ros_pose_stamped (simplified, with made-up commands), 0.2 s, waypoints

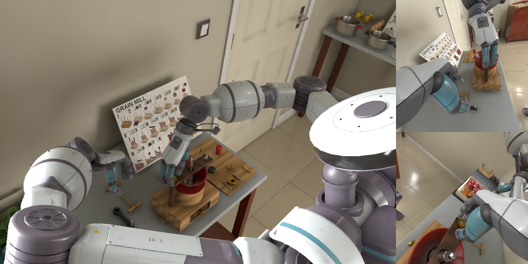R 599 -1 992, 0 -1 -100, -15 99 -1, 34, tips 21 31 153, 34 85 154, 9 85 155. L 678 161 1004, -27 -14 -95, -47 89 0, 56, tips 21 -20 153, 30 -97 155, 5 -96 155. Base. Camera -22 675 1992, 47 -59 -65, -72 -69 11
right_pose: {position: {x: 0.5988, y: -0.0012, z: 0.9916}, orientation: {x: -0.074, y: 0.997, z: -0.004, w: 0.002}}
right_gripper: {position: 0.0340}
right_thumb: {thumb_x: 0.0214, thumb_y: 0.0310, thumb_z: 0.1535}
right_index: {index_x: 0.0337, index_y: 0.0854, index_z: 0.1544}
right_middle: {middle_x: 0.0087, middle_y: 0.0854, middle_z: 0.1548}
left_pose: {position: {x: 0.6780, y: 0.1610, z: 1.0044}, orientation: {x: 0.237, y: -0.960, z: 0.038, w: 0.148}}
left_gripper: {position: 0.0563}
left_thumb: {thumb_x: 0.0211, thumb_y: -0.0197, thumb_z: 0.1529}
left_index: {index_x: 0.0296, index_y: -0.0967, index_z: 0.1547}
left_middle: {middle_x: 0.0054, middle_y: -0.0962, middle_z: 0.1546}
base: {forward: 0.0000, left: 0.0000, turn_left: 0.000}

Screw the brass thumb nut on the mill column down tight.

right_pose: {position: {x: 0.5990, y: -0.0016, z: 0.9923}, orientation: {x: -0.073, y: 0.997, z: -0.004, w: 0.001}}
right_gripper: {position: 0.0326}
right_thumb: {thumb_x: 0.0214, thumb_y: 0.0329, thumb_z: 0.1535}
right_index: {index_x: 0.0336, index_y: 0.0845, index_z: 0.1547}
right_middle: {middle_x: 0.0087, middle_y: 0.0849, middle_z: 0.1550}
left_pose: {position: {x: 0.6783, y: 0.1604, z: 1.0039}, orientation: {x: 0.234, y: -0.961, z: 0.037, w: 0.145}}
left_gripper: {position: 0.0561}
left_thumb: {thumb_x: 0.0211, thumb_y: -0.0194, thumb_z: 0.1529}
left_index: {index_x: 0.0296, index_y: -0.0968, index_z: 0.1547}
left_middle: {middle_x: 0.0055, middle_y: -0.0966, middle_z: 0.1546}
base: {forward: 0.0002, left: 0.0001, turn_left: 0.000}
